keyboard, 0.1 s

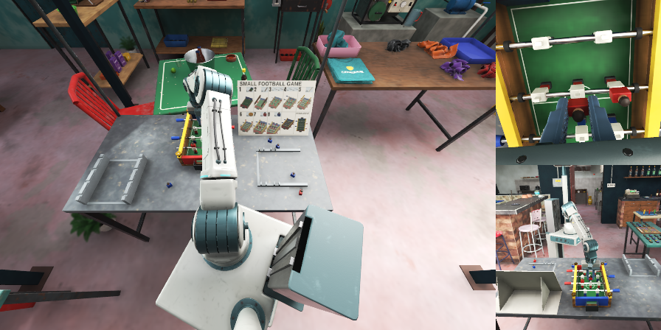R -249 697 754, -1 100 -1, 100 1 3, 22. Base. Head -67 56. Camera 810, 0 83 56, 100 0 0

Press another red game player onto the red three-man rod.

> a1 f2 x11
